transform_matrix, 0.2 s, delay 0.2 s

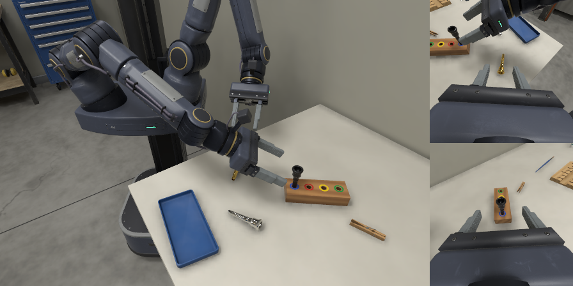R 451 456 99, 8 88 -48, 100 -9 0, 92. L 292 379 112, 77 -17 -62, -22 -98 -1, 52. Camera 923 344 544, -78 -7 -62, -5 100 -5
right matrix: 0.040 0.996 0.080 0.451 0.474 -0.089 0.876 0.456 0.880 0.003 -0.475 0.099; gripper: 0.092
left matrix: 0.603 -0.221 0.766 0.292 -0.142 -0.975 -0.170 0.379 0.785 -0.006 -0.620 0.112; gripper: 0.052

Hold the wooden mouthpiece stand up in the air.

right matrix: 0.039 0.996 0.080 0.454 0.473 -0.089 0.877 0.482 0.880 0.004 -0.474 0.045; gripper: 0.078
left matrix: 0.604 -0.221 0.766 0.292 -0.141 -0.975 -0.170 0.379 0.785 -0.006 -0.620 0.112
